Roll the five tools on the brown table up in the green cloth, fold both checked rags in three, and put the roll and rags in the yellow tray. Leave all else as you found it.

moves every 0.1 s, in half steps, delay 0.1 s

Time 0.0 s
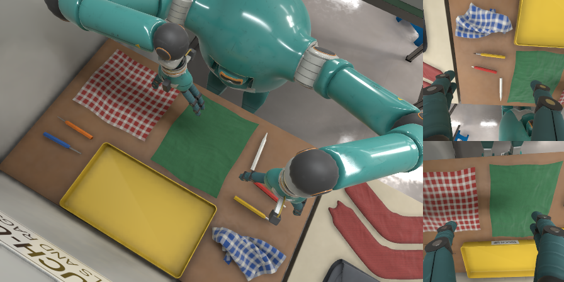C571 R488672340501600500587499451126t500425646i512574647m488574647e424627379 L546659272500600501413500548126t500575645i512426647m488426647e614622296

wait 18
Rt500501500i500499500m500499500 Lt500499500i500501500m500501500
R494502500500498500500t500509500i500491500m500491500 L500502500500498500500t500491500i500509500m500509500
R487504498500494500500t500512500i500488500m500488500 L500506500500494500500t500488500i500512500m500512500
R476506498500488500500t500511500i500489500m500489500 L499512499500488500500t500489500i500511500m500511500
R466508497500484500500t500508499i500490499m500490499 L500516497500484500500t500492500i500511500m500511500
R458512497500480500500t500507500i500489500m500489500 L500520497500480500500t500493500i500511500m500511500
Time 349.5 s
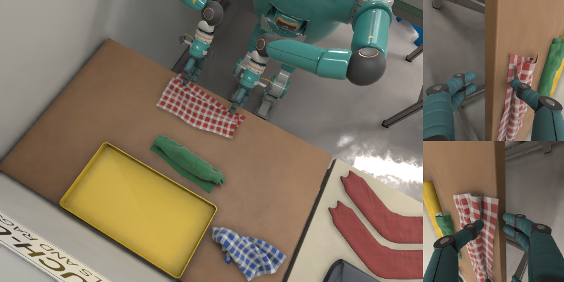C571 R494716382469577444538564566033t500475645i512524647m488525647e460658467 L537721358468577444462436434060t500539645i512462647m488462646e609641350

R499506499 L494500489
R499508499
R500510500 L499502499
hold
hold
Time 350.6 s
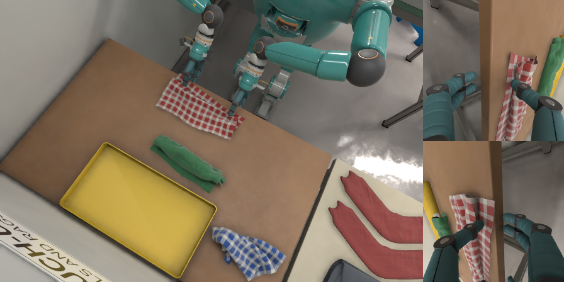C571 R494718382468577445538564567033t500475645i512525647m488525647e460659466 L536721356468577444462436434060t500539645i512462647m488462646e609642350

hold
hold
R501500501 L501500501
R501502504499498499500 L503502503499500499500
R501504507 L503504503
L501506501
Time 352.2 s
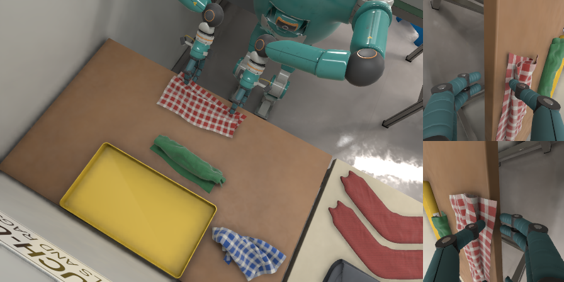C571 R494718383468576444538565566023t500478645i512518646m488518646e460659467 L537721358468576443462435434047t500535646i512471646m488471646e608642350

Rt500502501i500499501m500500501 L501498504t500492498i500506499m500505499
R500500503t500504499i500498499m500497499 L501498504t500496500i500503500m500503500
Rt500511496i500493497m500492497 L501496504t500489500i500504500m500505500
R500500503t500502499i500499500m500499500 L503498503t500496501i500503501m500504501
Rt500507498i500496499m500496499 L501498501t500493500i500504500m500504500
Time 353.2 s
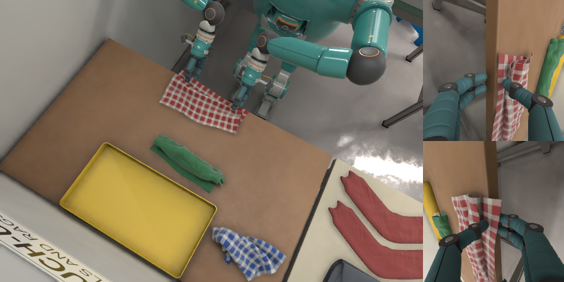C571 R495717384468576444538565566009t500485644i512511645m488510645e460659468 L539719360468576444462435434026t500524645i512481646m488480646e609641350

Rt500503499i500498500m500499500 L501498504t500495500i500504501m500504501
R501500501t500515493i500488495m500488495 L501500504t500500499i500504500m500504500
Rt500524488i500481491m500481491 L501498501i500505500m500505500
R501500501t500496502i500502502m500502502 L501498501t500496499i500502499m500502499
R501502504t500494503i500506503m500506503 L501496501t500489497i500506498m500506498
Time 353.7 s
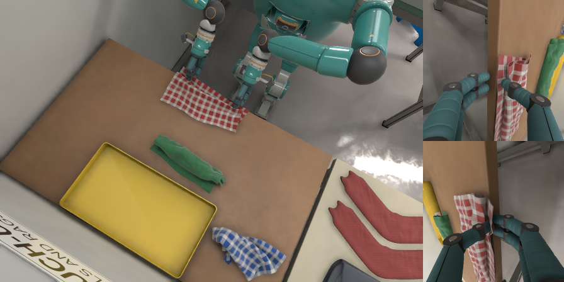C571 R495717385468576444538565566000t500492641i512504643m488503643e460659468 L539719361468576444462436434019t500522645i512486647m488486647e609640350

Rt500504499i500497499m500499500 L501496504t500496500i500505500m500505500
R500500500t500517492i500487494m500488494 Lt500497501i500503501m500503501
Rt500522489i500483492m500483492 Lt500498501i500503501m500503501
R500502500 Li500504500m500504500
Ri500486494m500487494 Lt500495500i500505500m500505500
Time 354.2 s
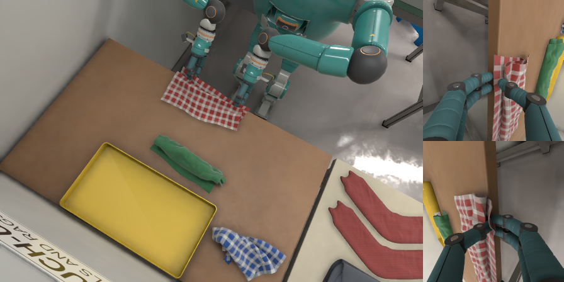C571 R495717385468576444538565566000t500493642i512504644m488503643e460658468 L539718361468576444462435434008t500516645i512491647m488491647e609640350

Li500505500m500505500
R500502500t500517490i500486493m500487494 Lt500497500i500505500m500505500
Rt500518490 Lt500500499i500506500m500505500
Lt500492497i500505498m500505498
Ri500486493m500487493 Lt500484493i500510494m500509495
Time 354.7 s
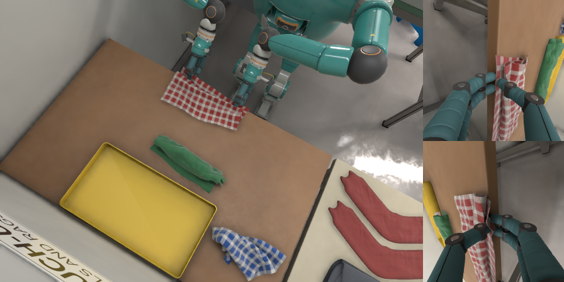C571 R495716385468576444538565566000t500493642i512503644m488502644e460658468 L539718361468576444462435434002t500516646i512497647m488497647e609640350

Lt500488496i500506496m500505497
Lt500493498i500503498m500502499
hold
hold
hold
R499500499 L501504499
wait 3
L503502500
R500502500 L503500503
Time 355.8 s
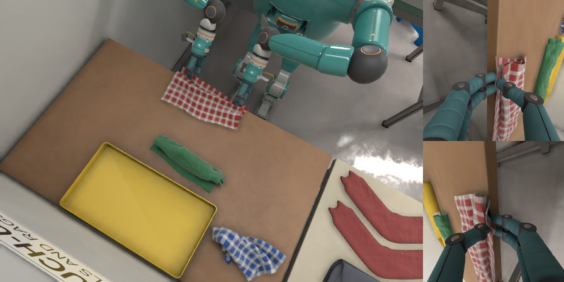C571 R495716385468577444538564566000t500494642i512503644m488503644e460658468 L539717362468576444462435434000t500512645i512497646m488499646e609640350

Lt500494498i500504498m500502499
Lt500493497i500505498m500503498
Lm500504498
Lt500492497i500505498m500505498
Lt500492497i500506498
Lt500491496i500506497m500506497
Lt500490496i500507497
Lt500489495i500507496m500507496
Lt500488495i500508496m500507496
Lm500508496
R499500499 Lt500487494i500509496
R499496499 L500496497t500487494m500509496
R500488500 L497488497t500486493i500510495m500510495
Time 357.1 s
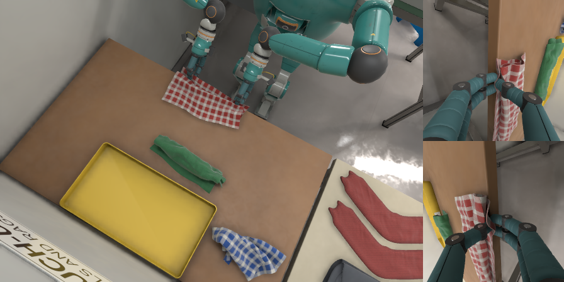C571 R496716385468577444538564566000t500494642i512503644m488503644e460658468 L540717362468576444462435434000t500510645i512498645m488499645e609639351

R499474499 L496476496501498501500t500485493i500511495
R497464497t500518490 L496464493503498500500t500485492i500511494m500511494
R494456491503502500500m500486493 L493456487t500484492i500512494
R492452486504502499500 L490452484504500499500m500512494e520470503
R490450481506500497500 L489450480506500497500t500483491i500513493
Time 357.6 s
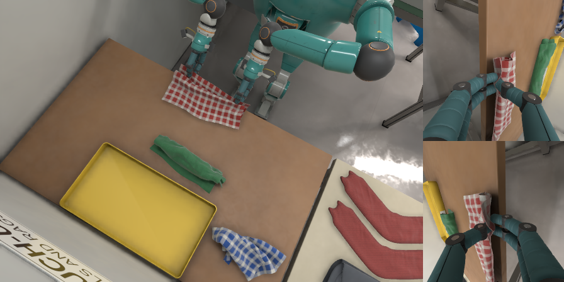C571 R495709384468577445538564567000t500494642i512503644m488503644e460655469 L538710360469577445462436433000t500509644i512499645m488499645e611636351

R487450481 L489448480t500482490m500513493
R487452481503500497500 L489452480503500497500i500514493m500513493
R488452479504500496500 L489452480506500497500t500481489i500515492m500514492
R488450479506500497500 L489450480t500480489
R489450480504500499500 L490450479503500497500i500516492m500515492
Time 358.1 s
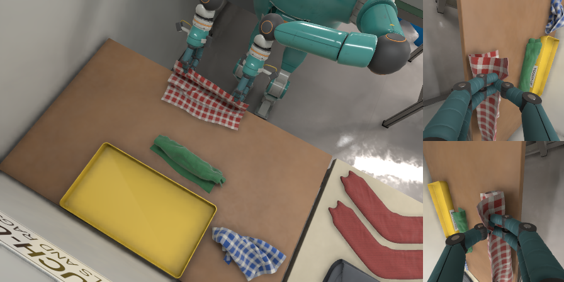C571 R492696379471580448540560569000t500494642i512503644m488503644e461649467 L535696355470580448460440430000t500509644i512499645m488500645e616629351

R487452481504500499500 L490452479503500497500t500479488i500516491e508478509
R487452481 L489452480504500499500t500478487m500516491
R487450481501500499500 L489450480504498499500i500517491
R487450481503500497500 L489450480503498497500
R489450480504500499500 L490452481503500497500
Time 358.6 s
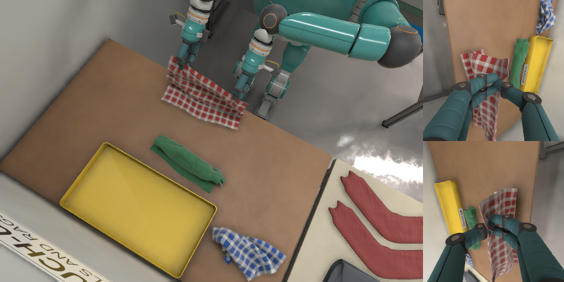C571 R489682374472582451541557571000t500494642i512503644m488503644e463645463 L532683350472583451460444428000t500508644i512500645m488500645e618624353

R486452480504500499500e510478482 L490452481
R487450481503500497500 L492450480501500499500
R489450483503500497500 L490450481503500497500
R490450484 L490450484504500499500
R492450486503500500500 L493450484503500497500
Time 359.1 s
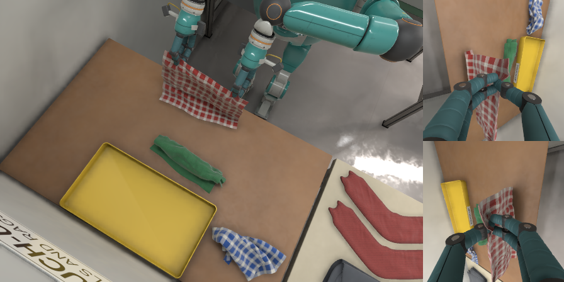C571 R486668369474585454542553573000t500494642i512503644m488502644e466640458 L529669345474585454458447426000t500508644i512500645m488500645e618621355

R492448489504500499500 L495448486501500499500
R493448490 L494448489501498499500
R493452490501502499500 L494452491501498499500
R496458493 L496460493501500499500e493482515
R496472496501500499500i500485492 L499472493501500499500
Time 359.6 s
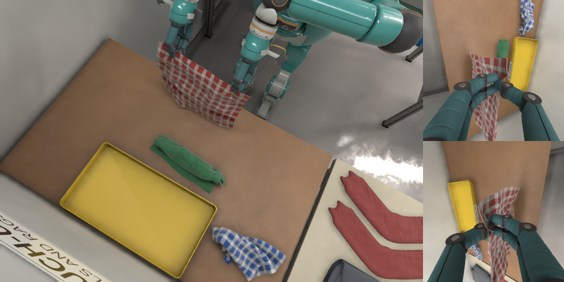C571 R484655365475586456543551575000t500494642i512503644m488502644e469635453 L528656341475586456458449425000t500508644i512500645m488500645e615617359

R497482497 L500482497
L500492497
R497498500
hold
L500502500
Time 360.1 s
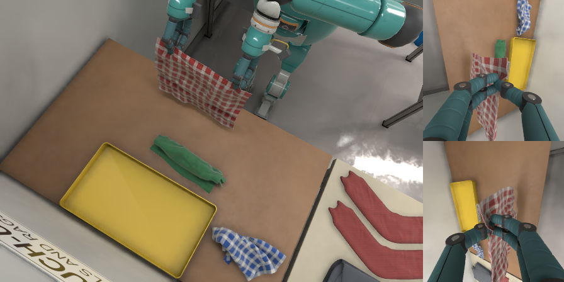C571 R484650365476587457543550575000t500494642i512503644m488502644e470633451 L527651341476587457457450425000t500509644i512500645m488500645e615615360

hold
hold
hold
hold
hold
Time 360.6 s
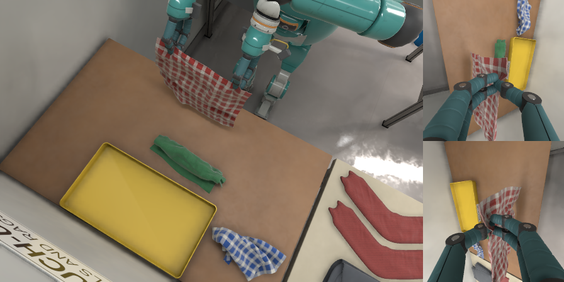C571 R484650365475587457543550575000t500494642i512503644m488502644e470633451 L527651341476587457457450425000t500509644i512500645m488500645e615615361

hold
hold
hold
hold
hold
